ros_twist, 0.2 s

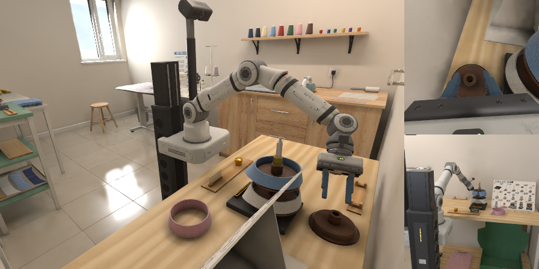R 764 -262 99, 14 -69 -71, -98 -20 1, 47. Base. Camera 774 -897 500, -56 74 -36, 80 59 -3

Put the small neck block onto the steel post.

twist: {linear: {x: 0.030, y: -0.029, z: -0.060}, angular: {x: 0.02, y: 0.04, z: 0.04}}
gripper: {position: 0.047}
cmd_vel: {linear: {x: 0.000, y: 0.000}, angular: {z: 0.00}}
